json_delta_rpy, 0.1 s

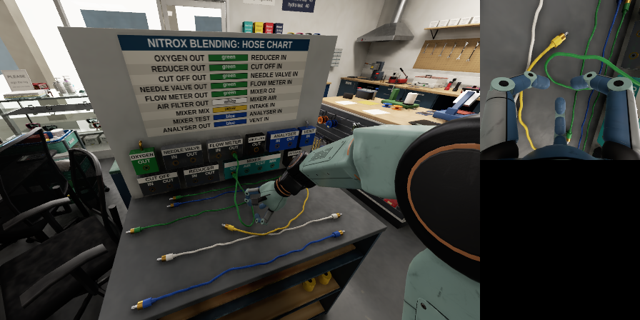R 465 3 89, 36 38 -85, 92 -27 28, 36, tips 0 -26 133, 23 13 133, -22 13 133. Base. Head -17 32. Camera 68 183 562, 81 -25 -52, -30 -95 0

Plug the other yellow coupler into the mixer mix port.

{"arm": {"position": {"x": -2.7, "y": 13.9, "z": -9.4}, "rotation": {"roll": 0.2, "pitch": 0.0, "yaw": 1.4}}}
